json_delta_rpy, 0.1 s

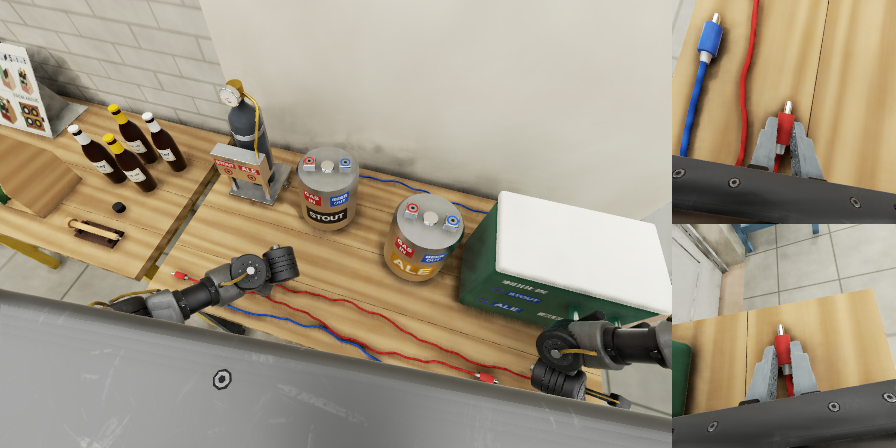R 254 -540 778, 8 -66 -75, -99 1 -11, 16. L 387 285 776, 10 49 -86, 99 -15 3, 16. Base. Camera 116 12 1600, 51 9 -86, 18 -98 0

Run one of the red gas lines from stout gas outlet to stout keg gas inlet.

{"right": {"grip": 0.00}, "left": {"grip": 0.00}}
